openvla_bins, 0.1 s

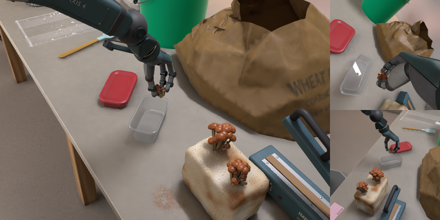R -16 -57 997, 1 86 51, 60 -42 68, 25, tips 15 28 124, 21 66 126, 4 68 125. Camera 814, 3 -73 -69

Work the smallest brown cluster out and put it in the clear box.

127 129 131 128 128 128 27 128 128 128 128 128 128 128 128 128
